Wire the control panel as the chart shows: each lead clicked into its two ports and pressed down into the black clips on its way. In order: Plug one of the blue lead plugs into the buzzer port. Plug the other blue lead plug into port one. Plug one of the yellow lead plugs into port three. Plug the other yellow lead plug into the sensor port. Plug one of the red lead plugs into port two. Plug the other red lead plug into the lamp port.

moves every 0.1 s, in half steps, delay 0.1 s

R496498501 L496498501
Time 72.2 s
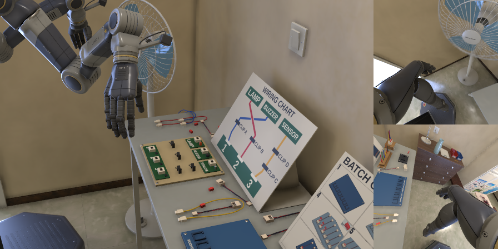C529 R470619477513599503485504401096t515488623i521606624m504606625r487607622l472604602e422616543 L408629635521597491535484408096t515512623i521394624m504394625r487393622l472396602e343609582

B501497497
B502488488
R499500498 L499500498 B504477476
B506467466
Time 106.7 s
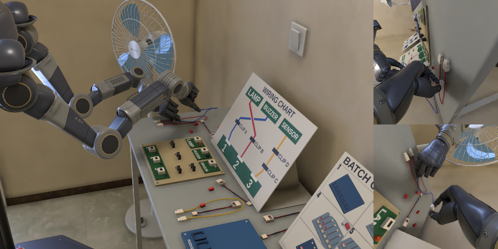C529 R511673603566572520470500595004t516533624i516559626m507545565r490542558l478541552e440658514 L491697627578561513484500599000t515463625i516444626m506456575r490460566l479461559e400668591

Li500501499
Lt500499500
hold
Lt500504500i499496500
L498500501t500505500i499495500
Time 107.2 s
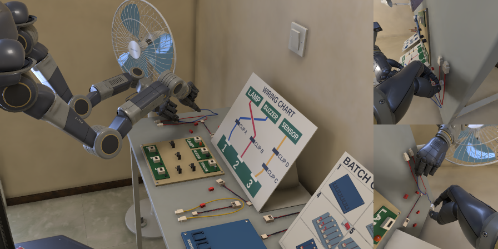C529 R511673603566572520470500595004t516533624i516559626m507545565r490542558l478541552e440658514 L491697626578561513484500599000t515463625i516444625m506456575r490460566l479461559e400668590

Lt500506499i499494500
L497502499501504497500t500502500
L497502499501508496500i500497500
L497504499501512496500
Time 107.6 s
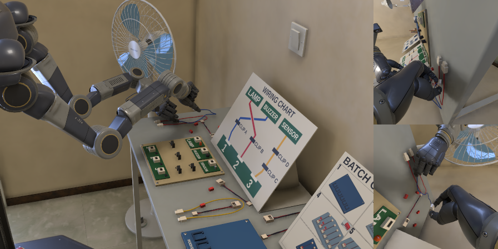C529 R511673603566572520470500595004t516533624i516559626m507545565r490542558l478541552e440658514 L491697626579560510487500599005t515468624i515438625m506456575r490460566l479461559e400668591

L498506501501512496500
L500506500501512496500i500500501
L498506501501510496500i500502501
L499504496t501497499i500499500
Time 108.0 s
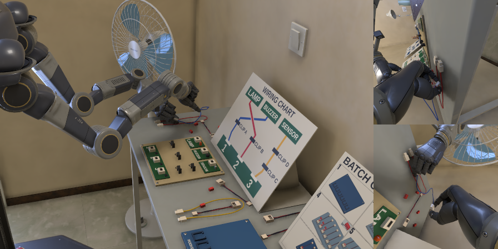C529 R511673603566572520470500595004t516533624i516559626m507545565r490542558l478541552e440658514 L491698626582557503496500600005t514467625i515437626m506456575r490460566l479461559e402667594

Lt501492498i501505498m500500498r500500499l500500499
L499504496t501491498i501506498m500500497r500500497l501500497
Rt500507498 L499504496t501491498i501507498
Lt501492498i501508498m500500497r500500497
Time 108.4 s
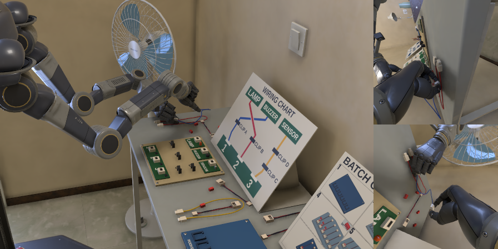C529 R511673603566572520470500595004t516533624i516559626m507545565r490542558l478541552e440658514 L491699626582557503496500600000t514461623i516439625m506456572r490460564l479461557e402667594

Lt501494498i501507498m500500497r500500497l501500497
Lt501496499i501505499m500500497r500500497
Lt501498500i500503499m500500497r500500497
Lm500500497r500499498l500499499
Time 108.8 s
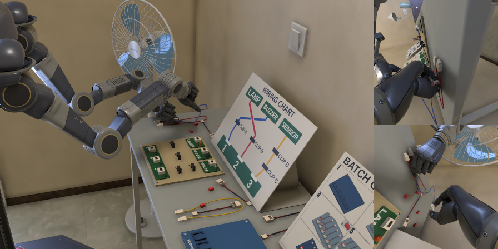C529 R511673603566572520470500595004t516533624i516559626m507545565r490542558l478541552e440658514 L491699626582557503496500600000t514461623i516439625m507456569r491460561l480461554e402667594

Lt502493498i502508498m500500497
Lt502491497i502510497m500500497r499499498l500499499
Lm500500497l500499498
Lr499499498
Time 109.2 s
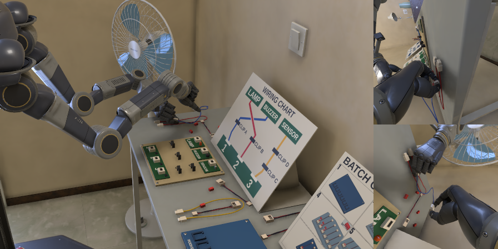C529 R511673603566572520470500595004t516533624i516559626m507545565r490542558l478541552e440658514 L491699626582557503496500600000t514460623i516440625m507456565r490459559l479460553e402667594

Lm500499498r500499498
Ll500499499
Lr500499499
L497500499501500502500t502491497i502512496m500500499r500499499
R497500499 L495488498500500506500t502490496
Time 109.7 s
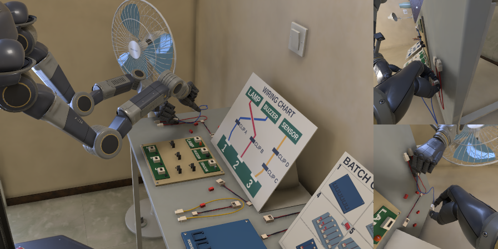C529 R511673603566572520470500595004t516533624i516559626m507545565r490542558l478541552e440658514 L491699626582557503496500600000t514460623i516440625m507455563r490458557l478458551e402667594

R495500498 L491474493501500508500i502513496r500499499
R488502496496498499500 L482470479502498506500t502489496
R483504493493494498500 L472478463501496504500
R479508495491492499500 L466484457499496503500
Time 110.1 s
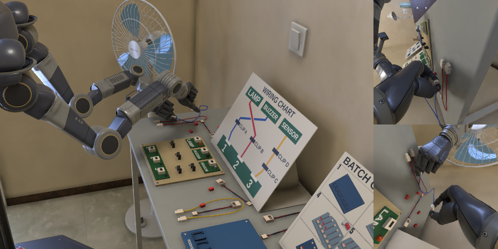C529 R509674603566572520468503595004t516533624i516559626m507545565r490542558l478541552e439658513 L487694622579561504495499600000t515459623i516440625m507455563r490457556l478458551e399669590

R477510495491492499500 L465490455499496503500
R475514496491492499500 L465498455
R475520494489490500500 L466502457500498500500
R477522495489490500500 L466504457500498500500
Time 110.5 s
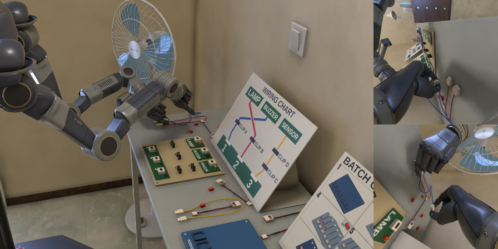C529 R504677602565573519462510592004t516533624i516559626m507545565r490542558l478541552e438659513 L479693612578562506493499600000t515459623i516440625m507455563r490457556l478458551e387674585

R477522495492492501500 L465510459500498500500
R478524497492492501500 L469514466
R480524497492494501500 L478516474
R486522496494496500500 L486520484
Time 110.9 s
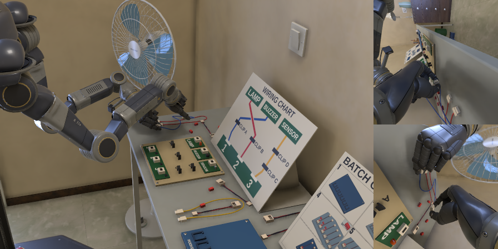C529 R500683601564575518457516589004t516533624i516559626m507545565r490542558l478541552e437660512 L473696605578562507491499600000t515459623i516440625m507455563r490457556l478458551e375678583

R493516498496496499500 L493522492
R497508499 L497514497
R497502499
hold
